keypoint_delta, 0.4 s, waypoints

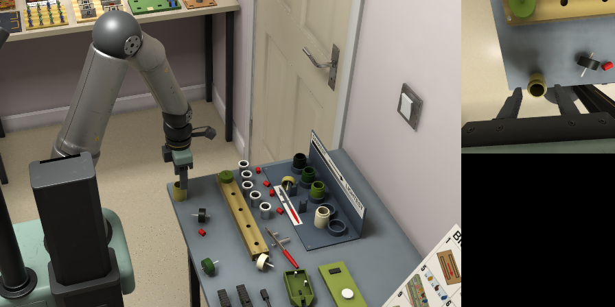R -128 1165 1310, 0 100 0, 30 0 -95, 54. Base. Camera 1241, 1 63 77, 100 -1 0

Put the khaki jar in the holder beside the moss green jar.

R494500500500500500499500500 B500500500
